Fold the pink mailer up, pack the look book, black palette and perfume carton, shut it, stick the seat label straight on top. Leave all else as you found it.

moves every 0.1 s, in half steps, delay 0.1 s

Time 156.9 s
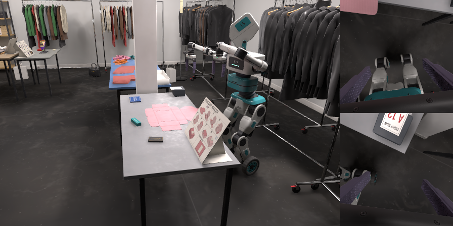C523 R557657909500600500455500589128e606613961 L614645825500600500455500589128e641585755

hold
R500494500 L500494500
R500480500e500482500 L500480500e500482500
R500466500e500466500 L500466500e500466500
R500464500e501460501 L500464500e499460499
R500472500e501468501 L500472500e499468499
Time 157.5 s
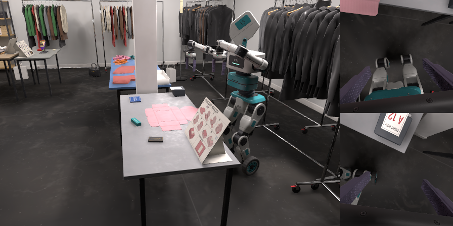C523 R557651909500600500455500589128e606607961 L614639825500600500455500589128e641579755

R500486500 L500486500
hold
hold
hold
hold
hold
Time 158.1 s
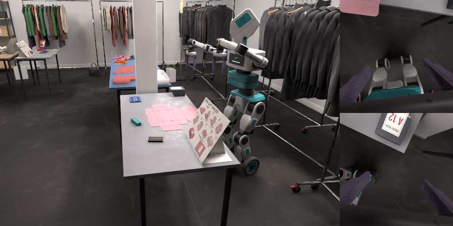C523 R557649909500600500455500589128e606605961 L614637825500600500455500589128e641577755

B500500505
B501500515
B501500527
B501500537
R500500497 B502500547
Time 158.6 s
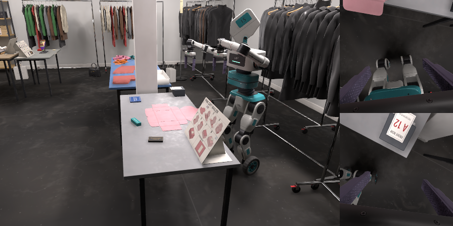C523 R553649899500600500448500586128e598605954 L615637819500600500448500585128e648577752

L501500499 B502500556
B502500563
R499500499 B503500569
B503500573
B503500576
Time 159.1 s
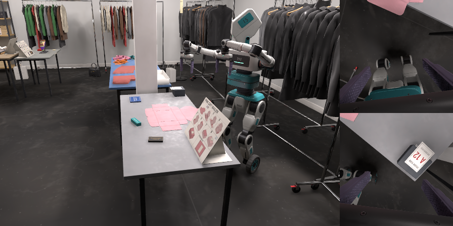C523 R543649863500600500429500570128e573604928 L623637802500600500429500570128e672577744

B503501577
B503501576
B503500573
B503500569
B502500563
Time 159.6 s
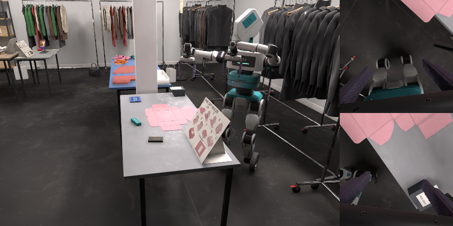C523 R543649820500600500412500547128e553604891 L638637785500600500412500547128e700577743

B502500555
B502500546
B501500537
R499500501 B501500526
B501500515
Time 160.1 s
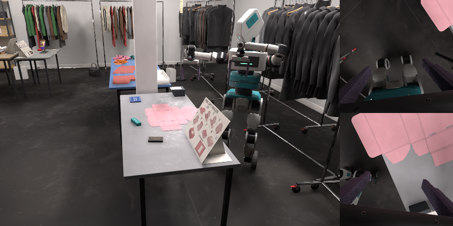C523 R549649797500600500405500532128e547605868 L648637777500600500405500532128e716577747

R500500503 L499500501
hold
hold
hold
hold
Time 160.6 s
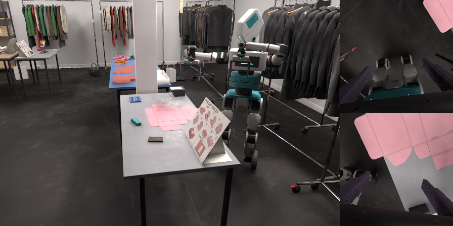C523 R549649796500600500405500531128e547605868 L648637777500600500405500531128e717577747

hold
R501500501500498500500
R506498500503494500500
R510494501504490498500
R516492500505486497500
R520490499508480497500
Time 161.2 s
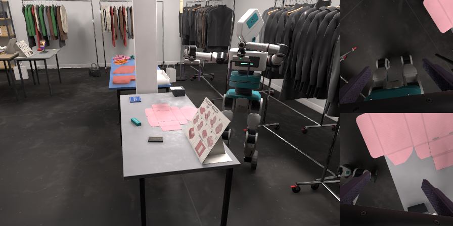C523 R551648796501600502403500526128e547603866 L649637777500600500405500531128e717577747

R524488500510474495500
R530488500511470494500
R535486499511466494500
R542484495512460492500e499478465
R548488482508454491500
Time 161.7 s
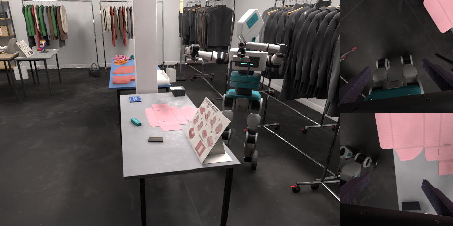C523 R559645796504599512400504497128e547596858 L648637777500600500405500531128e717577747

R550498456497454492500
R540508431483464495500
R525516418472480499500
R512514409463490502500
R504508405458494503500
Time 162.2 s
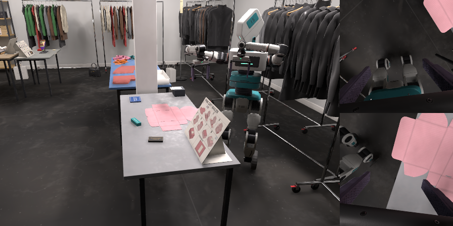C523 R569646779504600502406504465128e547593849 L649637777500600500405500531128e717577747

R503500401453494504500e500500506
R504492396452494506500e500498506
R506480393449494506500e499504504
R511470395448490505500e498506509
R515458396445486505500e498506509
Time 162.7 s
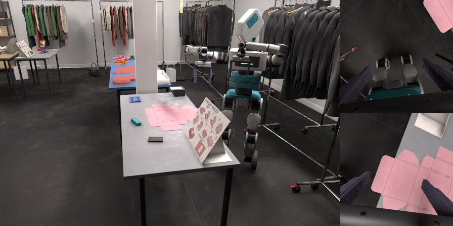C523 R571644752500592460410483461128e547593849 L649637777500600500405500531128e717577747

R524444401444484503500e498508509
R533434409442482505500e499506507
R542424417442478505500e499508504
R554412427441474504500e498508506
R566406444439470505500e498508509
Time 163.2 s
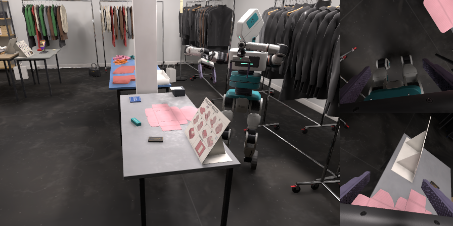C523 R580627726508561421419458460128e547594849 L649637777500600500405500531128e717577747

R573400460440466508500e499506507
R571392472439462515500e499506504
R557382481432462531500e497508503
R533378489421464556500
R508384497416472580500
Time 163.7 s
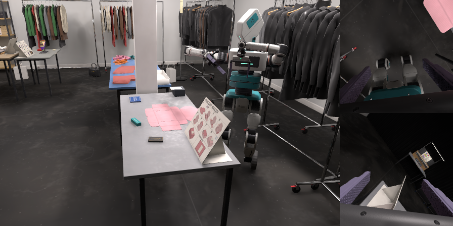C523 R598598717532512406445421471128e547595850 L649637777500600500405500531128e717577747

R489404501416484594500
R483426507418490601500
R490448515421492601500e500506494
R507466528421488601500
R540484546425478597500
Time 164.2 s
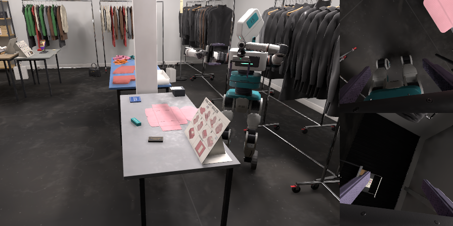C523 R596577719552481417533415540128e546596848 L648637777500600500405500531128e717577747

R572506564437466580500
R594522584448454561500
R598534600460444548500
R592540614467438540500
R575548620472438537500
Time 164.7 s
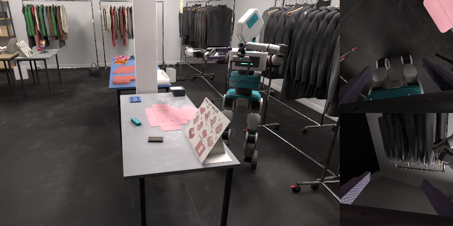C523 R618581741589490455542479588128e547597844 L649637777500600500405500531128e717577747

R555558621474438536500
R536566623474438536500
R518580618471436541500
R503598599465440552500
R490602563458450556500
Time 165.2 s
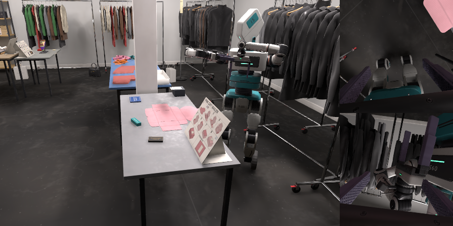C523 R629601773597523510487512598128e548596838 L648637777500600500405500531128e717577747

R479592527455460557500
R472580499455468554500
R465568482456472549500
R457554473459474546500e513466485
R453542469462474546500
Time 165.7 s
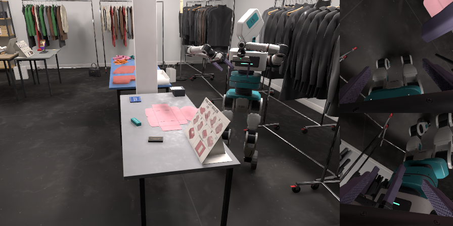C523 R621623776567572518445532577128e550589832 L649637777500600500405500531128e717577747

R450532466464474543500
R450522463468476542500
R450514463471478539500e512472495
R453504466474480536500
R457498467475482534500
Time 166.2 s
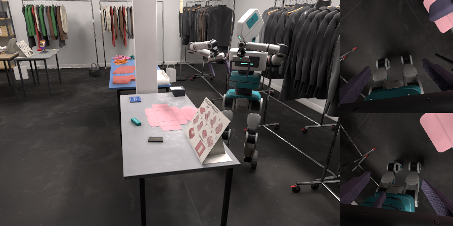C523 R607630766530595503418524552128e554582829 L649637777500600500405500531128e717577747

R458494468479484532500
R461492471483486528500
R469488475484488524500
R473488479487488521500
R478488483490490518500e508482499
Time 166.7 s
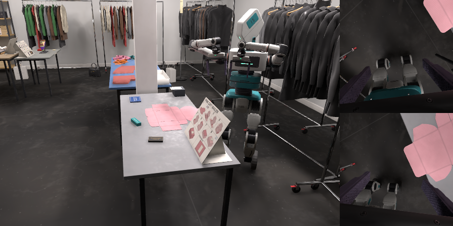C523 R597628759504599489407508536128e556579828 L648637777500600500405500531128e717577747

R482490484492494515500
R487492488495496512500
R493496493498498506500
hold
hold
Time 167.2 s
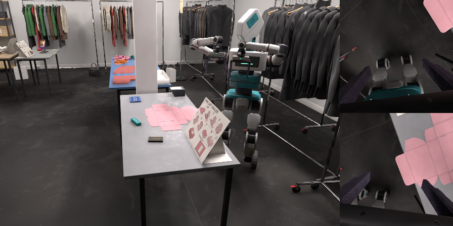C523 R593626756495599484405500531128e557576828 L648637777500600500405500531128e717577747

hold
R500500500 B501500500
B505500502
B511500505
B517500508
B523500511
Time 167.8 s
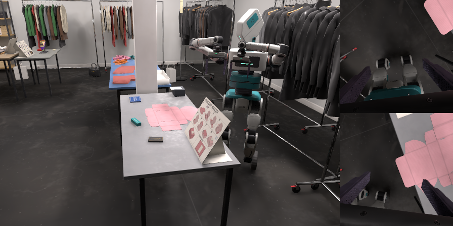C523 R593626750495598483405500530128e556576822 L648637772500600500404500530128e717577743

B529500513
B534501515
B539501518
B543501520
R500500497500498500500 B548501522
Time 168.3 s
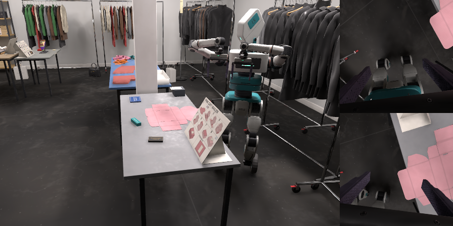C523 R594626726496599483403500524128e552576795 L647637751500600500403500524128e718577727

B552501524
B556501526
B559501527
B562502529
B565502530
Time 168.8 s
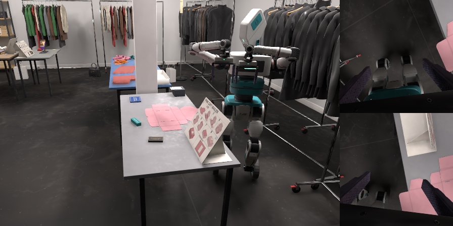C523 R598626687498599483401500513128e549576752 L648637718500600500401500514128e721577700

B568502531
B570502532
B571502533
B572502533
R501500501 B572502533
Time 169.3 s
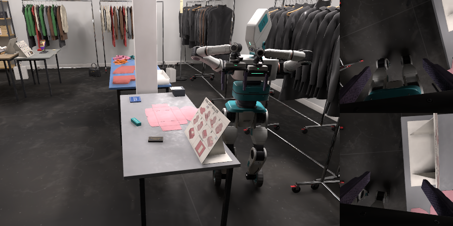C523 R609626639500599483400500501128e552576698 L655637676500600500400500501128e729577668

B572502533
B571502533
B571503533
B570503532
B568502531
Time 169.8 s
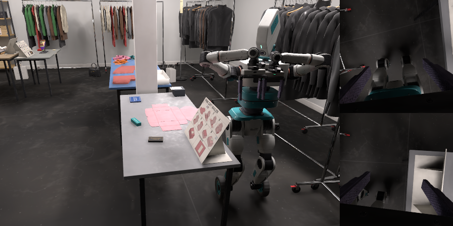C523 R626626593502599483401500488128e562576644 L667637636500600500401500488128e742577637

B565501530
B562501529
B559502527
B556502526
B552501524
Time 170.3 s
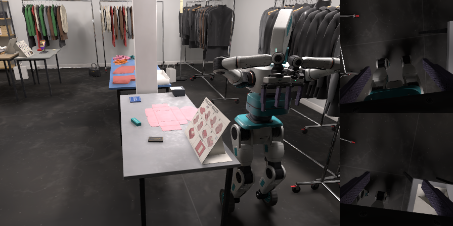C523 R645626555504599483403500477128e576576599 L681637602500600500403500478128e755577612

B547501522
B543501520
B538500517
R499500501 B533500515
B528500513
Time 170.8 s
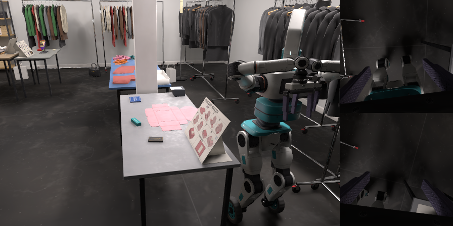C523 R659626531505599484405500470128e588576570 L692637580500600500404500471128e766577595

R499498501 B522500510
B516500508
B511500505
hold
B503500499
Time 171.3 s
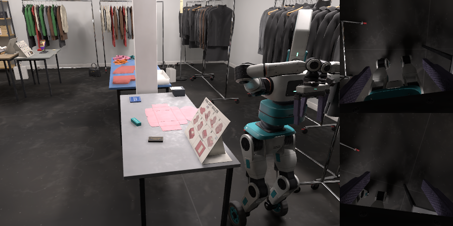C523 R665626523506599484405500468128e592576560 L697637573500600500405500468128e770577590

B505500496
B510500493
B515500489
B520500485
B524500482
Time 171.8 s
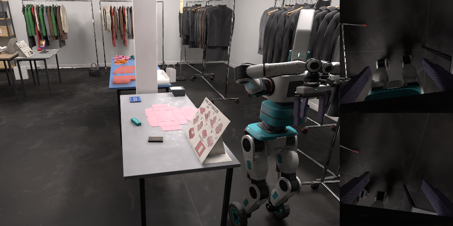C523 R663626518505598483404500471128e591576557 L696637567500600500404500471128e770577581

B528500478
R499502499 B532499475
B536499472
B540499468
R500500500 B544498465
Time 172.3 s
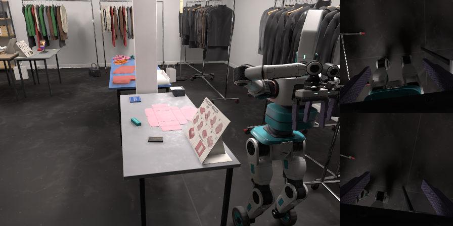C523 R654626503504598483402500481128e588576549 L693637548500600500402500481128e767577555

B548498463
B551498460
L499500499 B554498457
B557498455
R499500499500502500500 B560498453
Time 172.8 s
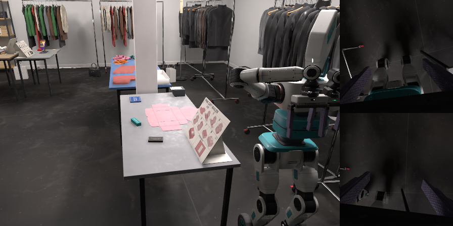C523 R639626482501598483400500496128e580576538 L684637520500600500400500497128e758577515

B563497451
B565497449
B567497447
B569496446
B571496445
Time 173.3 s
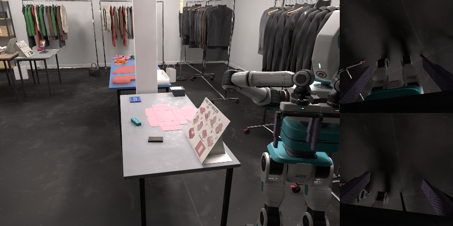C523 R615625459497598483401500517128e568576525 L667637487500600500401500517128e739577468

B572496444
B572496443
B573496442
R499500501 B574496442
B574497442
